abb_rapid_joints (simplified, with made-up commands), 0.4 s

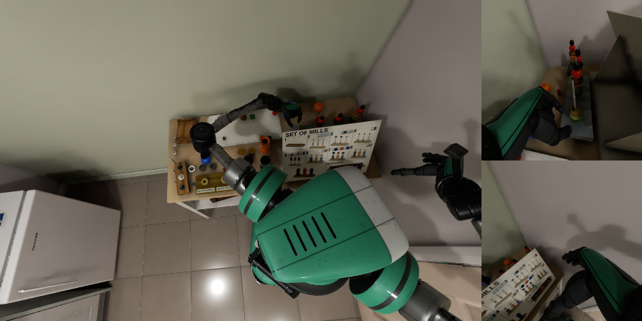R joints 23 133 38 130 130 -65 99, 328 -108 439, 16 52 -84, 87 -47 -13, 96, tips 15 -12 123, 21 106 124, 4 106 125, -13 107 122, -28 104 102. L joints 86 87 -91 106 119 -44 -9, 462 303 104, -14 -42 -90, -94 35 -2, 16, tips 15 -25 124, 15 -67 126, 7 -44 67, -10 -41 60, -22 -40 54. Torso joints 277. Base. Camera -104 110 1070, 24 28 -93, 59 -80 -9
T_ROB_R: MoveAbsJ [23.0,133.2,38.1,129.6,129.9,-64.9,99.2], v10, fine, tool0;
T_ROB_R: g_MoveTo 96.0;
T_ROB_R: Set_thumb [15.0,-12.0,123.1];
T_ROB_R: Set_index [21.1,105.6,124.2];
T_ROB_R: Set_middle [4.0,106.3,125.3];
T_ROB_R: Set_ring [-12.5,106.7,121.6];
T_ROB_R: Set_little [-28.2,104.4,102.2];
T_ROB_L: MoveAbsJ [85.6,86.9,-90.9,105.6,118.8,-44.1,-9.0], v10, fine, tool0;
T_ROB_L: g_MoveTo 16.0;
T_ROB_L: Set_thumb [15.4,-24.6,124.4];
T_ROB_L: Set_index [15.1,-67.1,125.6];
T_ROB_L: Set_middle [6.8,-44.0,67.3];
T_ROB_L: Set_ring [-10.4,-41.5,59.9];
T_ROB_L: Set_little [-22.1,-40.3,54.0];
Set_torso [276.7];
Set_base [0.0,0.0,0.0];

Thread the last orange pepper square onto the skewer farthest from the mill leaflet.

T_ROB_R: Set_thumb [14.9,-12.0,123.1];
T_ROB_L: MoveAbsJ [84.4,91.1,-89.7,102.0,128.0,-53.8,-35.2], v150, fine, tool0;
T_ROB_L: g_MoveTo 27.6;
T_ROB_L: Set_thumb [15.5,-16.8,124.3];
T_ROB_L: Set_index [15.2,-76.1,125.6];
T_ROB_L: Set_middle [5.8,-43.4,73.7];
T_ROB_L: Set_ring [-10.4,-40.4,64.9];
T_ROB_L: Set_little [-21.2,-40.3,56.8];
